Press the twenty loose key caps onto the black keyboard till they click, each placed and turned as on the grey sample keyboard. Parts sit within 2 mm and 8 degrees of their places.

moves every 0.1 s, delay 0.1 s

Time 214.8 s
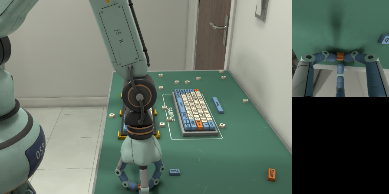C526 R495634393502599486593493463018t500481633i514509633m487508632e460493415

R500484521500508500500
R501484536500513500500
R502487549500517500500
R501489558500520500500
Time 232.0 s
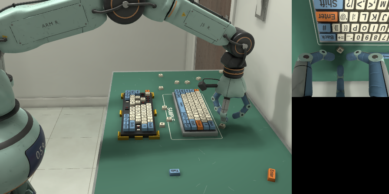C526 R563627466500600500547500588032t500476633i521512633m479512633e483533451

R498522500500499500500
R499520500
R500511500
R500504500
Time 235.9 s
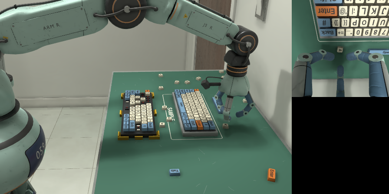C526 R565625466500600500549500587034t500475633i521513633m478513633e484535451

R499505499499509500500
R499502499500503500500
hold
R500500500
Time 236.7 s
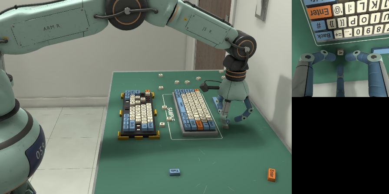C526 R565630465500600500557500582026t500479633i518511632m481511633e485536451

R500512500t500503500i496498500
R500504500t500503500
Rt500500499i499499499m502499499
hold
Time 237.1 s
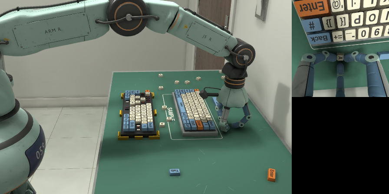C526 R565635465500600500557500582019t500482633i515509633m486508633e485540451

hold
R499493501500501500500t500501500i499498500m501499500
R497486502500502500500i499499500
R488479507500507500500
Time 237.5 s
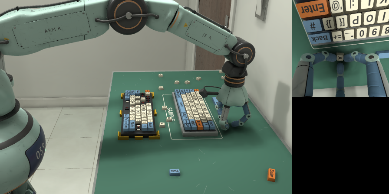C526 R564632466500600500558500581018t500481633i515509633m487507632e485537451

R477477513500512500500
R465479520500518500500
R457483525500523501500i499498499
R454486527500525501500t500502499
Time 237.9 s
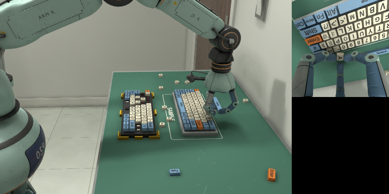C526 R553624473501600500574499567018t500481633i515509633m487507632e479522453

R453490528500526501500
R451493529500526501500
R451496529500526501500
R452498529500526501500
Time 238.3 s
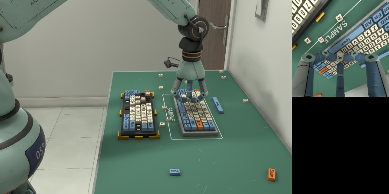C526 R532620485501600500594499533018t500481633i515509633m487507632e468506459

R452499528500526501500
R452501529500526501500
R452503529500527501500
R452506529501527501500
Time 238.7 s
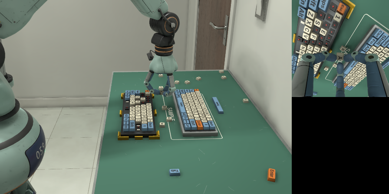C526 R510620498501600499600499495018t500481633i515509633m487507632e458497466

R453508527501525500500
R462511522500521500500
R474514516500515501500
R487510508500508501500
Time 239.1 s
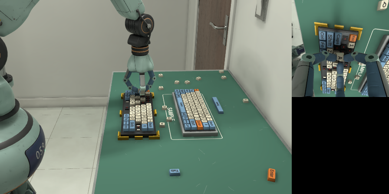C526 R492624509501600499592499461018t500481633i515509633m487507632e450494473

R496503502
hold
hold
R502501501
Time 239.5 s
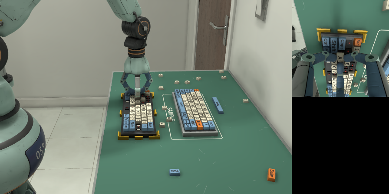C526 R490626510500600500590499457018t500481633i515509633m487507632e450494475

R502503502
R501504501500501500500
R501505500
R500504500
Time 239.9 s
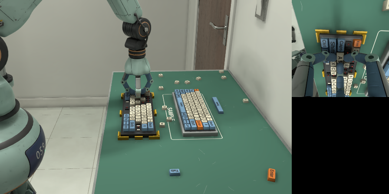C526 R491627511500600500590500457018t500481633i515509633m487507632e451495475

R500502500
R500501500
hold
hold
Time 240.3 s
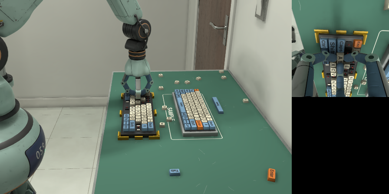C526 R491628511500600500590500457018t500482632i515509633m487507632e451496476

Rt500501500i499499500
Rt500500501i499500500
Rt500498500i502501500m498501500
Rt500497500
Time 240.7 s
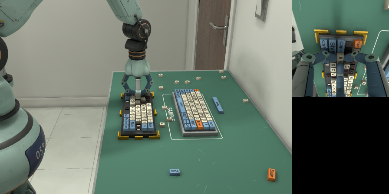C526 R491628511500600500590500457018t500482632i515509633m487507632e451496476

hold
hold
R500499500
R500497500m499501501
R500497500t500501500m497502500
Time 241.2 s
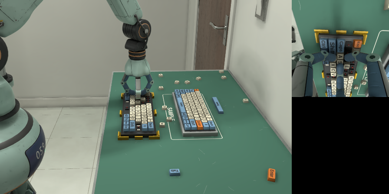C526 R491628511500600500590500457022t500479632i517510633m485508632e451496476

R500498500
Rt500501500m498501500
hold
hold
R500500501t500505500i495497499m504498500
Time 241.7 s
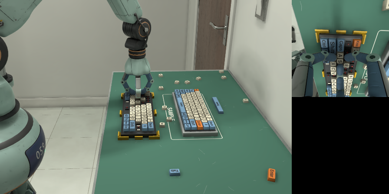C526 R491627511500600500590499457024t500480632i517510633m483510632e451495475

R500500503
R499500504i496497500m504498500
R499500504t500504500i496497500m504498500
R499500503i496498500m504498500
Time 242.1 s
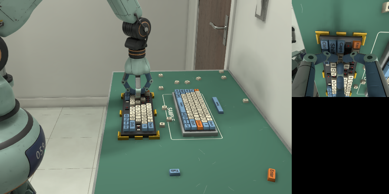C526 R490627512500600500590499457014t500485632i513507633m487508632e451496476

R500500503t500504500i496498500m504498500
R500500502t500504500i496498500m504498500
R500500501t500504500i496497500m504498500
R500502501t500504500i496497500m504498500
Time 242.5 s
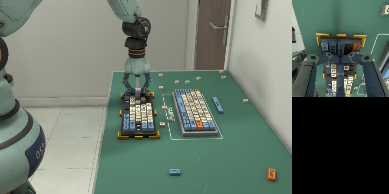C526 R490627513500600500590499457004t500490632i508505633m491505633e450496477

R500504500t500504500i496498500m504497500
R500507500t500503500i499499499m502499500
R500511500t500503498i496498497m504498497
R500511500t500505496i492496494m507496494
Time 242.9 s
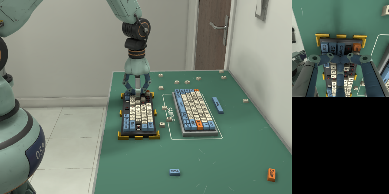C526 R490628513501600500590499457000t500492633i506504633m493504633e451497477

Rt500507496i489494493m510494493
Rt500507496
R500509499500500501500i490493494
hold
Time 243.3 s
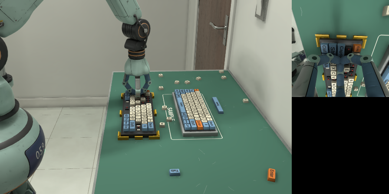C526 R490628513501600500590499457000t500492631i506504631m494503631e451497477

hold
R500498496499501500500m508496495
R501489490499504500500t500500499i497498497m502499498
R506486477500511500500t500489501i509505500m491506500
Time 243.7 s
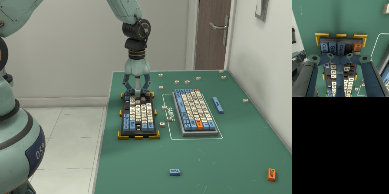C526 R490627512500600500589500455000t500493632i505503632m494503631e451496477

R508489464500517500500t500482501i517510501m484510501
R511494453500522500500t500483502i517510502m484510502
R513496446500525500500t500490500i511507501
R512497445500526501500
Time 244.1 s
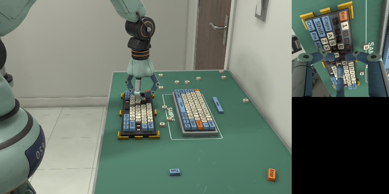C526 R494623495501600500573500432032t500475633i520512633m479512632e451491467

R512498445500526501500
R513499444499526500500
R513500445499527500500
R512501445499526500500
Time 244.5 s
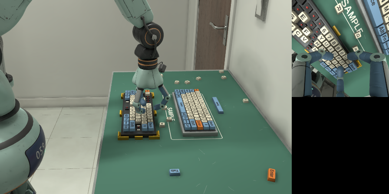C526 R500622470500600501541501409038t500473632i523514633m476513633e454488454

R513501444499526500500
R513501445499526500500
R513502445499526500500
R513502444499526500500
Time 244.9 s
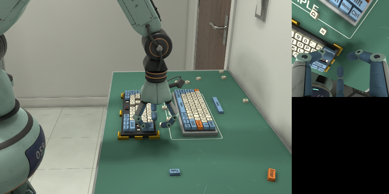C526 R505623446500600501502501400038t500473632i523514633m476513633e456488442

R512503445499526500500
R512504445499526500500
R512506447499526500500
R511508455499522500500
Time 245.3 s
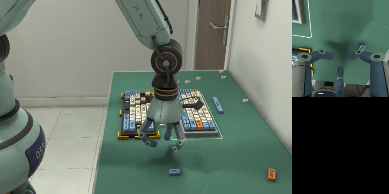C526 R510624422500600501462500407038t500473632i523514633m476513633e460490429

R508509466499516500500
R504506482499508499500
hold
hold
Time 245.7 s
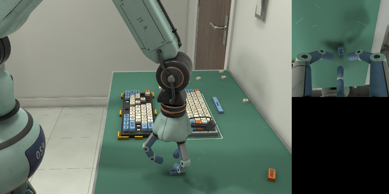C526 R513627409500600500444500417038t500473632i523514633m476513633e463495421

hold
hold
hold
R500511500t500511500i491494500m510495500
R500522499t500502499i499499499m502499499
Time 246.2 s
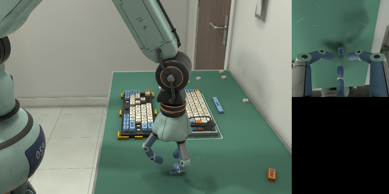C526 R513627409500600500445500417038t500473632i523514633m476513633e463494421

R501520499500501500500t500504500i497498500m503498500
R501512499t500502500i496498500m504497500
R500505500500500500500t500502500i496498500m504498500
Rt500503500i496498500m505498500
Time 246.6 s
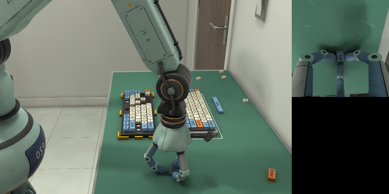C526 R513635409500600500444500417027t500479632i519511633m481511633e467499420

Rt500504500i497498500m503499500
Rm502499500
Rt500499500i499499499m501499499
hold
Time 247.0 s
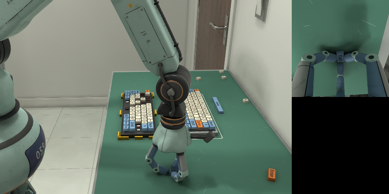C526 R513635409500600500444500417019t500482633i515509633m486509633e467499420

R500499500t500500499i497498498m502499499
R500493503500499500500
R499487508500497500500i498499500
R496484520500491500500i499498500
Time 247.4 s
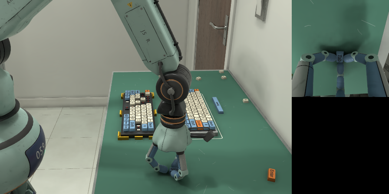C526 R513633410500600500445500417018t500481633i514509632m487508632e466499421

R493484533500486500500
R491485547500481500500
R490488555500477501500
R490491558501476501500
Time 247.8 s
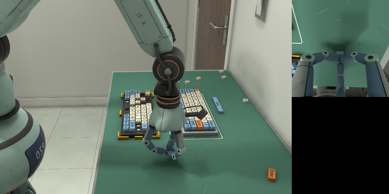C526 R511627424501600500463500407017t500481633i514509633m488507631e462492429

R490493558501476500500
R489494559501475500500
R489496559501475500500
R490497559501475500500
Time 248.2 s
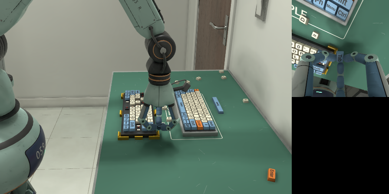C526 R506623449500600500500500400017t500481633i514509633m488507631e458489442

R490498559500475501500
R490498560500475501500
R489499560501475500500
R489500560501475500500
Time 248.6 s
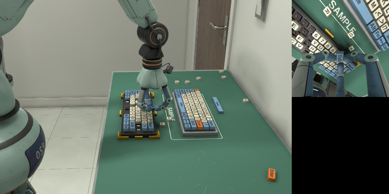C526 R502622476500600499538499407017t500481633i514509633m488507631e455489456

R489502559501475500500
R490503559501475500500
R490504557501476500500
R491506549501480501500
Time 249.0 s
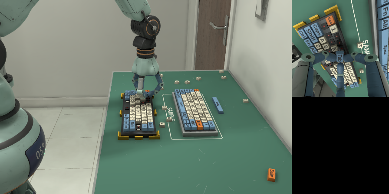C526 R497623502500600499570499428017t500481633i514509633m488507631e452493469

R494508535501486500500
R497506519501492500500
hold
hold
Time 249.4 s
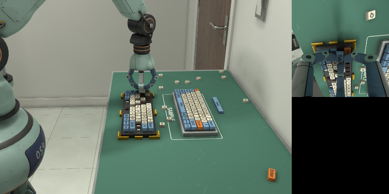C526 R494625518500600499584500446017t500481633i514509633m488507631e452498479

hold
R502502499500495500500
R503503499500490500500
R502504499500493500500
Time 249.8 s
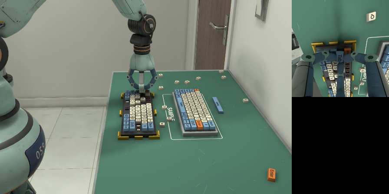C526 R495626518500600500586500449017t500481633i514509633m488507631e452499479

R501505500
R500504500
R500503500
hold
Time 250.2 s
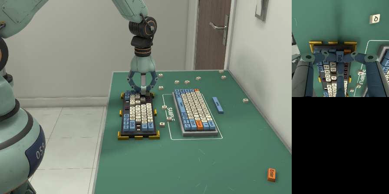C526 R495627518500600500589500454017t500481633i514509633m488507631e453500479

hold
hold
Rt500501500i500499499
Rt500499500i499500500
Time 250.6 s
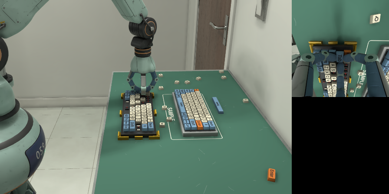C526 R495628518500600500589500454017t500481633i514509633m488507631e453500479

Rt500498500i502501500m498501500
Rt500497500
Rt500499500
Rt500501500
R500499500t500501500
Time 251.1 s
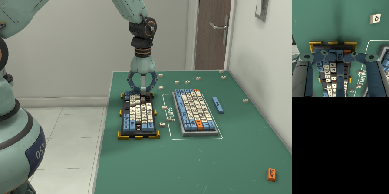C526 R495628518500600500589500454021t500478633i515510633m486508632e453500479

R500497500
R500496500i502501500m498501500
Rm497501501
Rt500501500i501500500m497501501
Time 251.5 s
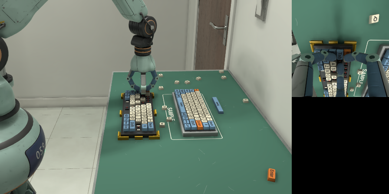C526 R495627518500600500589500454022t500479633i516510633m485509632e453499479

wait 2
R500500501t500505500i496497500m504498500
R500500503t500505500
R499500504t500505500i496497500m504498500
R499500503t500504500i496497500m504498500
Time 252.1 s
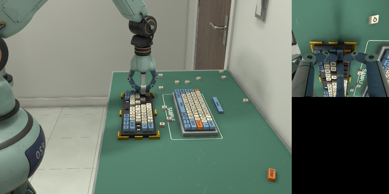C526 R495627519500600500589500454017t500484633i515508633m486508632e452500479

R499500503t500504500i495498500m504498500
R499500503t500504500i495498500m504498500
R499500503t500505500i495498500m504497500
Rt500505500i495497500m504497500
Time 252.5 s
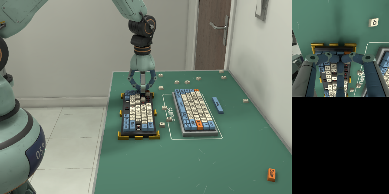C526 R495626520500600500589500454007t500489633i510506633m490506633e452500480

R500502501t500505500i495497500m504497500
R500504500t500502500i498499500m503499500
R500508500t500503498i496497497m504498497
R500510500t500505497i494496496m506497496
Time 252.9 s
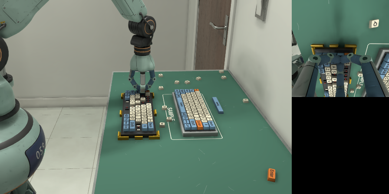C526 R495627520500600500589500454000t500492634i506504634m493504634e452500480

R500510500t500507495i491494493m509495493
Rt500508495i489493492m511494492
Rm511494493
hold
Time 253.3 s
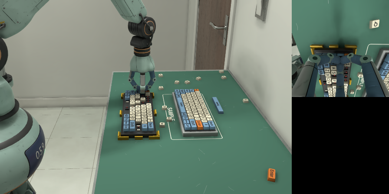C526 R495628521500600500589500454000t500493632i505504632m494503631e453501481

R500506499500499500500i491494494m509495494
R502496499500497500500t500502498i496497497m504498497
R507485498499492499500t500493501i505502500m495504500
R520480498499480495500t500486502i512506501m489507501
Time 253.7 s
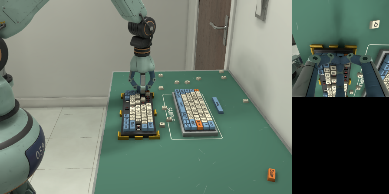C526 R495628520500600500590500456000t500493632i505504632m494503632e452501480

R531483497499468491500t500487502i512507501m489507501
R540489496496459489500t500492500
R545492496494453488500
R546495497492452488500
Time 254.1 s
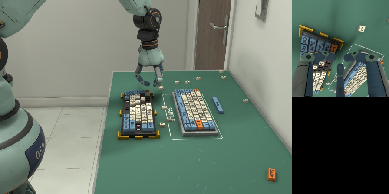C526 R508620519512599500599488499023t500479634i517510633m483510632e453499478

R545496496489452488500
R546498496487451488500
R545499496485453488500
R544500496483454488500
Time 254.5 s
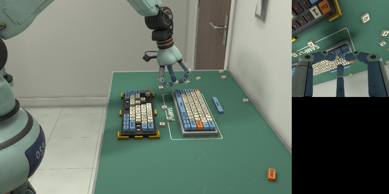C526 R529618517529596500570479568026t500479633i518511633m482510632e457503477

R543500497481454488500
R543501497479455488500
R542503496477456489500
R543503496475456489500
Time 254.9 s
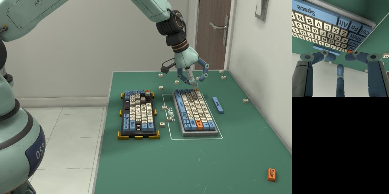C526 R548618516545589499507498600026t500479633i518511633m482510632e463510477

R542504496474458489500
R542505497472459488500
R543506497470460488500
R543508497468462488500
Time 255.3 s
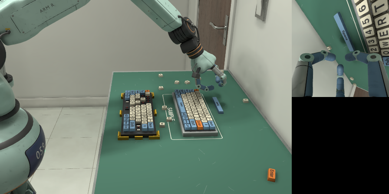C526 R567620514559580499449539576026t500479633i518511633m482510632e469520477

R542510497468465489500
R536514497471470491500
R527515498478478492500
R514510499488489495500
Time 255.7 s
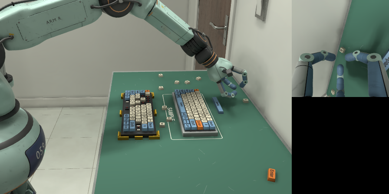C526 R585624512571570498431570516026t500479633i518511633m482510632e475536477

R504504500
hold
hold
hold
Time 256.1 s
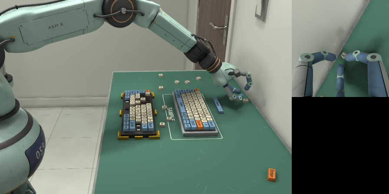C526 R589626512574567498433574501026t500479633i518511633m482510632e476541477

hold
R509508501500498500500
R517516501500497500500
R515515500
